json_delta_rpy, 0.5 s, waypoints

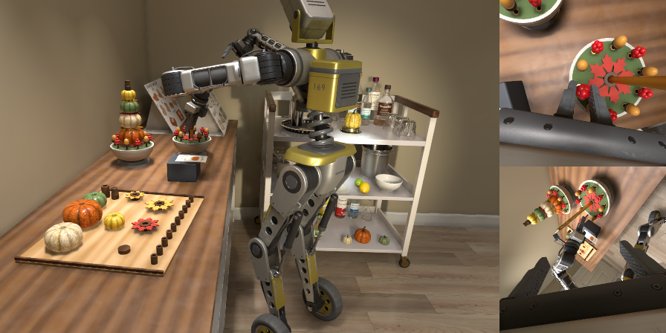R 557 -97 395, -12 75 -65, -26 -65 -71, 110. L 498 202 149, 38 12 -92, 35 -94 3, 21. Base. Camera -742 1089 520, 66 -67 -34, -71 -71 4

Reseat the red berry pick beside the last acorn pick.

{"right": {"position": {"x": 0.0, "y": -0.1, "z": 0.0}}, "left": {"position": {"x": -0.5, "y": -0.6, "z": -17.9}, "rotation": {"roll": 0.1, "pitch": 0.1, "yaw": 0.0}, "grip": 0.17}, "base": {"forward": -0.3, "left": 0.0, "turn_left": 0.0}}
